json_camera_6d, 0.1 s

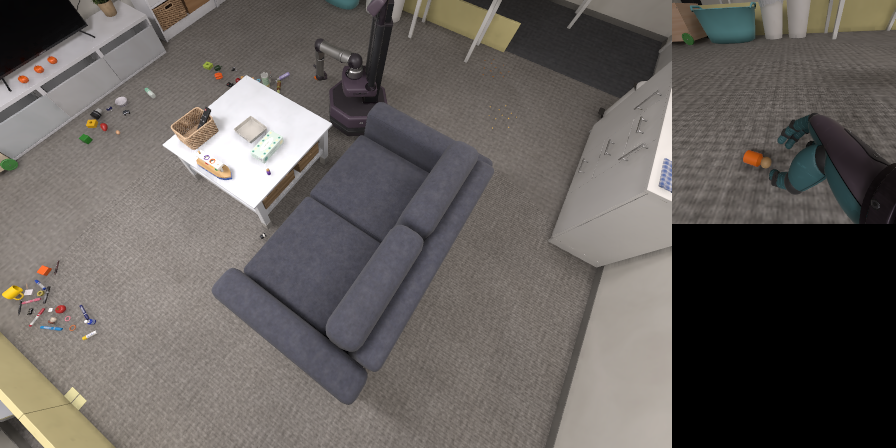R -164 -1484 2829, -43 -11 89, 75 -60 29, 41, tips 15 19 124, 24 75 126, 6 75 126, -10 40 66, -21 39 59. Base. Camera 2080, 3 -40 -92
{"arm": {"position": [-0.164, -1.484, 2.829], "rotation": [-0.505, -0.791, -0.345, 0.746, -0.601, 0.286], "gripper": 0.041, "thumb": [0.015, 0.019, 0.124], "index": [0.024, 0.075, 0.126], "middle": [0.006, 0.075, 0.126], "ring": [-0.010, 0.040, 0.066], "little": [-0.021, 0.039, 0.059]}, "base": [0.000, 0.000, 0.000]}

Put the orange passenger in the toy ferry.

{"arm": {"position": [-0.166, -1.485, 2.834], "rotation": [-0.503, -0.793, -0.344, 0.749, -0.598, 0.285], "gripper": 0.041, "thumb": [0.015, 0.018, 0.124], "index": [0.024, 0.075, 0.126], "middle": [0.006, 0.075, 0.126], "ring": [-0.010, 0.040, 0.066], "little": [-0.021, 0.039, 0.059]}, "base": [0.000, 0.000, 0.000]}
